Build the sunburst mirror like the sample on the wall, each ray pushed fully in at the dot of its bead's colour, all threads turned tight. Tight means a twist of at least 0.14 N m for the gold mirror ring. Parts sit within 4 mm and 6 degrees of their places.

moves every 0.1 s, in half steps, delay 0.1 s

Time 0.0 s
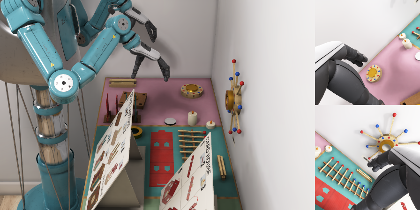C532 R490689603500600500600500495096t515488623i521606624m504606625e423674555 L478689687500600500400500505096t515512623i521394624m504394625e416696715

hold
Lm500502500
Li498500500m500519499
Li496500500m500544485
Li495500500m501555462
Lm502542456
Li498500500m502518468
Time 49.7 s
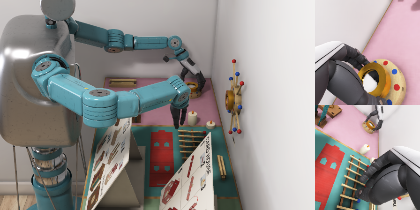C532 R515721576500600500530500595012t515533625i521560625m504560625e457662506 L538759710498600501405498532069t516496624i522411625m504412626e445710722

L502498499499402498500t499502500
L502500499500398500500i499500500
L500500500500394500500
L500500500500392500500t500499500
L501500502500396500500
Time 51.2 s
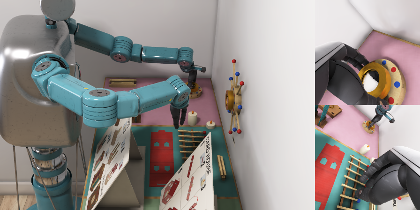C532 R515721575500600500530500595012t515533625i521560625m504560625e457663506 L538758710500600500474500403069t515495624i521411625m504411625e458705695

L500498500501504502500t500499500i501500500m500505500
L500504500500534500500i500499500m500505500
L500508500500576500500t500492500i500506500m500502499
L498510501500600500500t500480499i499512500m500504499
L498512501500606500500t501471497i499518499m501507499
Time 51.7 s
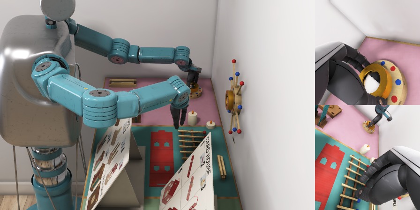C532 R515721575500600500530500595012t515533625i521560625m504560625e457663506 L538758710500600500441500419064t516494624i521414625m504414625e450714706

L496512502500608500500t501471496m501508499
L496512502498608501500t501471496i500518498m501509499
L496512502499606503500m500510499
L499512503499606503500
L499512503498606501500
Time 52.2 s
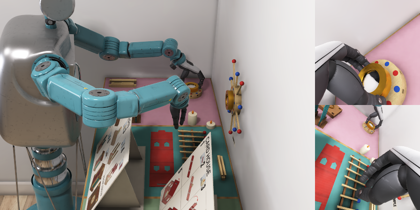C532 R515721575500600500530500595012t515533625i521560625m504560625e457663506 L538758710500600501400500503062t516491624i522414625m504414625e443713721

L497512504498604501500
L499512503499572498500
L498510501499530498500
L498510501
hold
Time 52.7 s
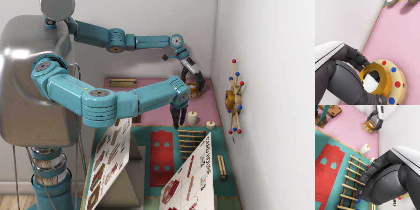C532 R515721575500600500530500595012t515533625i521560625m504560625e457663506 L538758710501600500420501560062t516492624i522415625m504415625e450705718

L500502500500500500500t500476497i499515499m501508499
L501500502499500503500t500490500i500506500m500503500
L499500503498500505500t500501500i500499500m500499500
Lt500501500i500499500
L498502501501498502500t500502500i500499500m500499500
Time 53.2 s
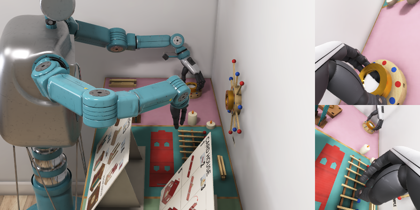C532 R515721575500600500530500595012t515533625i521560625m504560625e457663506 L538758710499600500420499560065t516493624i522413625m504413625e451704717

L501502502501472502500t500502500i500499500m500498500
L501502502501438502500t500505500i500496500m500496500
L498502501500418500500i499495500m500494500e455552518
L499500498499410498500t499503500m500497500
L501498497499404498500i499499500
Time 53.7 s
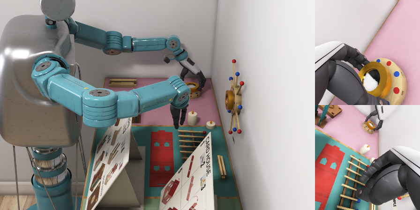C532 R515721576500600500530500595012t515533625i521560625m504560625e457663506 L538758711498600500402498519075t516498624i521408625m504408625e444713720

L502500499499398498500i500501500
L500500500500394500500
L500500500500392500500
L502500499502394499500
L502500499503404501500
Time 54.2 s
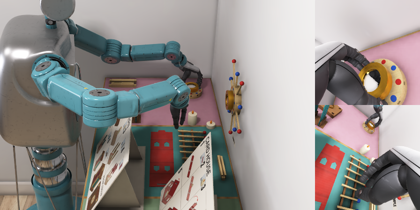C532 R515721576500600500530500595012t515533625i521560625m504560625e457663506 L538758710500600498427498432076t515499624i521408625m504408625e449715706

L500500500501414502500
L497500499501436502500
L499500498501468502500
hold
hold
